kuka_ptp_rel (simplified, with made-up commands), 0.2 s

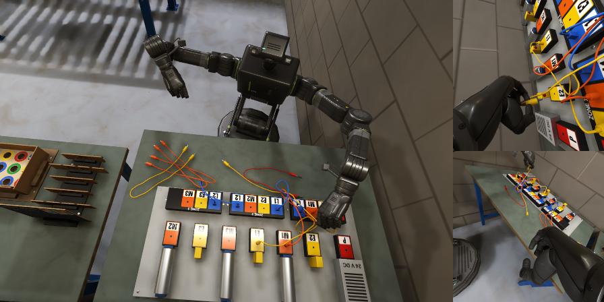R joints 133 78 -71 102 127 -95 -1, 422 -320 985, -19 18 -97, 71 71 -1, 12, tips 17 28 106, 17 66 108, 7 44 74, -10 40 66, -21 39 59. L joints 135 42 -99 55 89 -55 -41, 785 390 980, 46 48 -74, -73 68 -1, 1, tips 17 -35 106, 19 -57 109, 7 -45 63, -10 -43 56, -22 -42 51. Torso joints 84. Base. Camera 1040 27 1742, -47 -9 -88, -32 94 8

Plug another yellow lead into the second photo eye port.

R: PTP_REL {A1 -0.12, A2 0.07, A3 -0.07, A4 0.09, A5 -0.02, A6 0.11, A7 -0.07}
R: GRIP(12.2)
L: PTP_REL {A1 -2.08, A2 -2.78, A3 -3.42, A4 -3.37, A5 -3.53, A6 9.30, A7 -1.69}
L: GRIP(0.0)
